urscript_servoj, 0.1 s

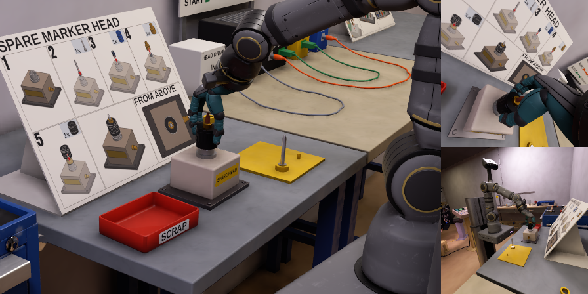R joints -32 -7 -29 125 -30 29 41, 456 -10 108, -1 1 -100, 96 -29 -2, 43, tips 13 11 105, 20 67 105, 6 67 106. Torso joints 515. Base. Camera -309 904 536, 59 -73 -36, -77 -64 5
servoj([-0.5594, -0.1192, -0.5098, 2.1852, -0.5265, 0.5116, 0.7224])
rq_move(117)
set_thumb([0.013, 0.011, 0.105])
set_index([0.020, 0.067, 0.105])
set_middle([0.006, 0.067, 0.106])
set_torso([0.515])
set_base([0.000, 0.000, 0.0000])

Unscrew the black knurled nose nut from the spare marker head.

servoj([-0.5225, -0.0096, -0.3500, 2.0852, -0.7454, 0.8149, 1.4121])
rq_move(116)
set_thumb([0.012, 0.011, 0.105])
set_middle([0.006, 0.067, 0.105])
